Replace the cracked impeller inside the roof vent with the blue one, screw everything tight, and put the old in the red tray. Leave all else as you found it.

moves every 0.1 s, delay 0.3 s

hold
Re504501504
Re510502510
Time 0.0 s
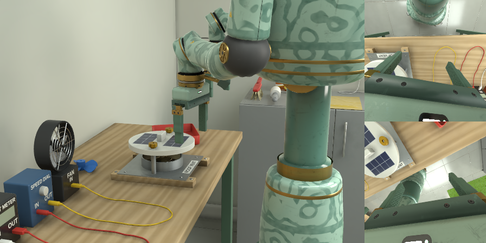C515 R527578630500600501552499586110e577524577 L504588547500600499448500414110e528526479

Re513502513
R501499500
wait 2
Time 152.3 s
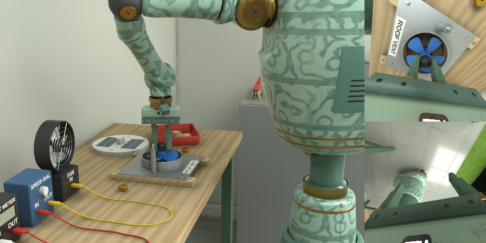C515 R650637692500600501597499525110e654587619 L482615603499600500404499528027e465504559

L501500500500559500500
L501500500500558500500
L501500500500558500500
L501500500500558500500
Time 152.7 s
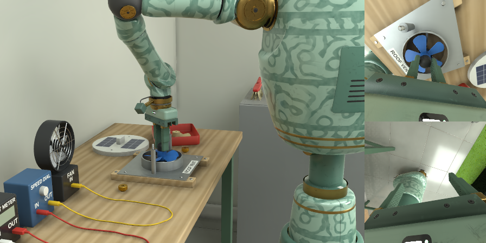C515 R650637692500600501597499525110e654587619 L482615603499600500451500587027e465504560

L501500500500559500500
L501500500500559500500e500501498
L501500500500558500500
L501500500500558500500
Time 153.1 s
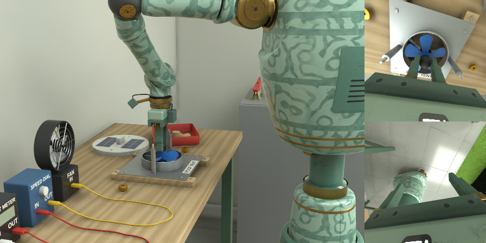C515 R650637692500600501597499525110e654587619 L482615603499600500547500588027e465504561

L501500500500559500500
L501500500500559500500
L501500500500554500500
L500500500500533499500
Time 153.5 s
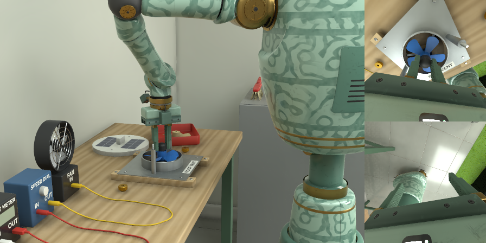C515 R650637692500600501597499525110e654587619 L482615603499600500595501530027e465504560

L500500500500512499500
hold
hold
L500500500500475500510
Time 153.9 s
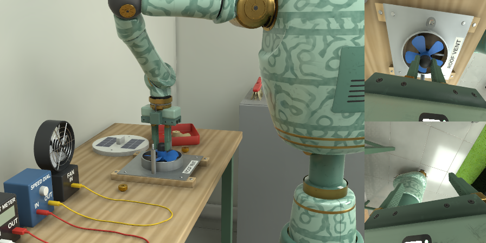C515 R650637692500600501597499525110e654587619 L482615603500600500591500458027e465504561

L500500500500450500500
L501500499500442499500
L501500499500442499500
L500499500500442500500
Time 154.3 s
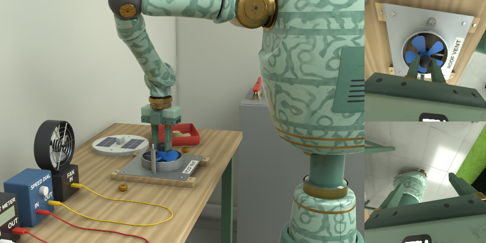C515 R650637692500600501597499525110e654587619 L482615603499600500596501471036e465504561

L500499500500442500500
L500500500499441500500
L500500500499441500500
L500500500500442500500
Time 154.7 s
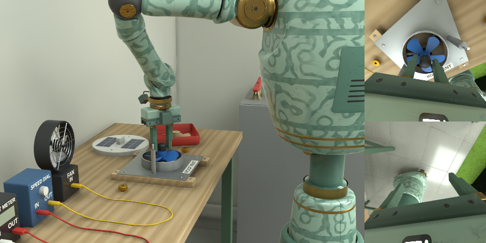C515 R650637692500600501597499525110e654587619 L482615603500600500583500555037e465504560

L500499500500442500500
L501499500500442500500
L501500499500442500500
L500500499499442500500
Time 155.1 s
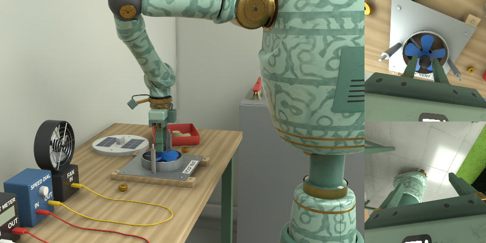C515 R650637692500600501597499525110e654587619 L482615603500600500509500600037e465504560

L500499500499441500500
L500500500500441500500
L500500500500442500500
L500500500500442500500
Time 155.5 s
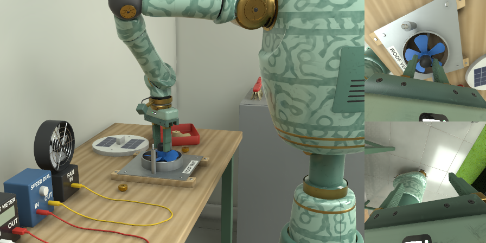C515 R650637692500600501597499525110e654587619 L482615603500600500429500570037e465504560

L500499500500441500500
L501499500500442499500
L500500500500442499500
L500500500500442500500
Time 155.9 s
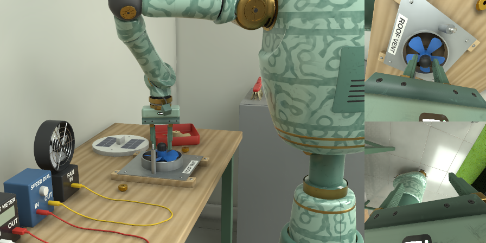C515 R650637692500600501597499525110e654587619 L482615603500600500403500478037e465504560

L501500499500442500500
L501499499500441500500
L500499500499441500500e500502496
Re500499500 L500500500500442500500
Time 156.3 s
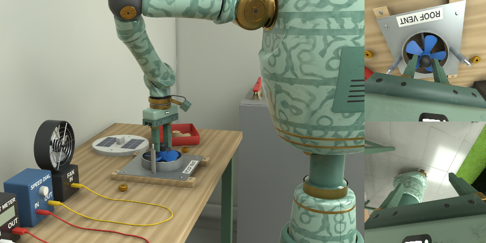C515 R650637692500600501597499525110e654587619 L482615603500600500446500416037e465504559

L500500500500446500500
L501500500500466500500
L500499501500488500500
hold
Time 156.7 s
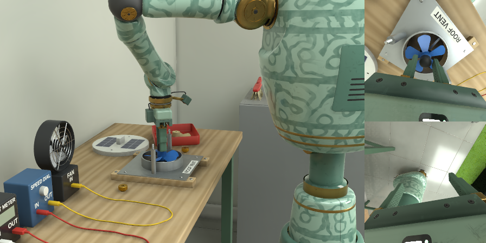C515 R650637692500600501597499525110e654586619 L482615603500600500532500405037e465505558

hold
L500500500500525500463
L500500500500550500500
L500500500501558500500
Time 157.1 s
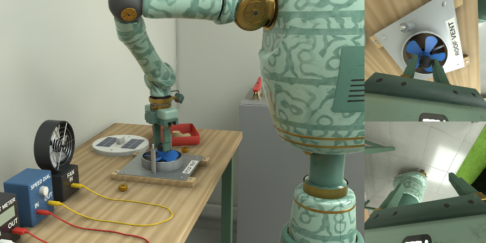C515 R650637692500600501597499525110e654587619 L482615603500600500559500419037e465505558

L500500500501559500500
L500500500501559500500
L500500500501558500500
L500500500501558500500
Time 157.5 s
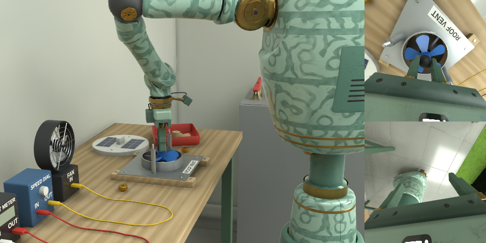C515 R650637692500600501597499525110e654587619 L482615603500600500504500400027e465505559

L500500500501559500500
L500500500501559500500
L500500501501558500500
L500500501501558500500
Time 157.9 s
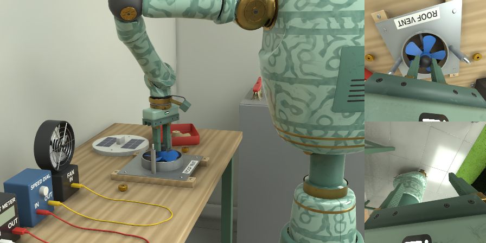C515 R650637692500600501597499525110e654587619 L482615603500600500418500443027e465505559

L501500501501559499500
L501500500501558499500
L501500500501558499500
L501500500500558500500
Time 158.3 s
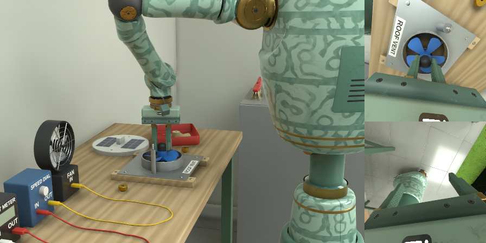C515 R650637692500600501597499525110e654587619 L482615603499600500404499528027e465505560

L501500500500558500500
L501500500500559500500
L501500500500559500500e500501498
L501500500500558500500
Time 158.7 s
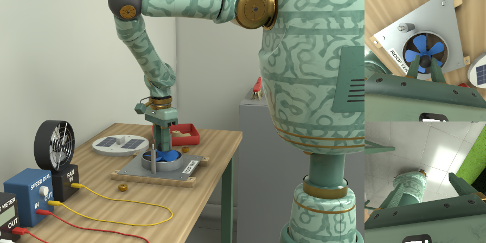C515 R650637692500600501597499525110e654587619 L482615603500600500451500587027e465504560

L501500500500558500500
L501500500500559500500
L501500500501559500500
L501500500501558500500
